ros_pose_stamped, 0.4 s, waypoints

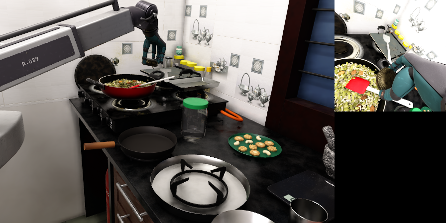R 512 574 1108, -13 1 -99, 48 87 -6, 63, tips 15 6 124, 21 84 123, 4 85 123, -12 77 119, -27 76 107. Base. Camera 575 -608 1319, 2 94 -35, 100 0 5
pose: {position: {x: 0.5117, y: 0.5743, z: 1.1083}, orientation: {x: -0.250, y: -0.966, z: 0.012, w: 0.067}}
gripper: {position: 0.0634}
thumb: {thumb_x: 0.0150, thumb_y: 0.0065, thumb_z: 0.1235}
index: {index_x: 0.0214, index_y: 0.0844, index_z: 0.1229}
middle: {middle_x: 0.0041, middle_y: 0.0853, middle_z: 0.1232}
ring: {ring_x: -0.0125, ring_y: 0.0771, ring_z: 0.1195}
little: {little_x: -0.0271, little_y: 0.0762, little_z: 0.1073}
base: {forward: 0.0000, left: 0.0000, turn_left: 0.000}

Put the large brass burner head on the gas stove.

pose: {position: {x: 0.4022, y: 0.6646, z: 1.0770}, orientation: {x: -0.298, y: -0.954, z: 0.016, w: 0.022}}
gripper: {position: 0.0490}
thumb: {thumb_x: 0.0151, thumb_y: 0.0413, thumb_z: 0.1146}
index: {index_x: 0.0207, index_y: 0.0552, index_z: 0.1189}
middle: {middle_x: 0.0040, middle_y: 0.0720, middle_z: 0.1209}
ring: {ring_x: -0.0119, ring_y: 0.0735, ring_z: 0.1191}
little: {little_x: -0.0270, little_y: 0.0760, little_z: 0.1073}
base: {forward: 0.0001, left: 0.0000, turn_left: 0.000}
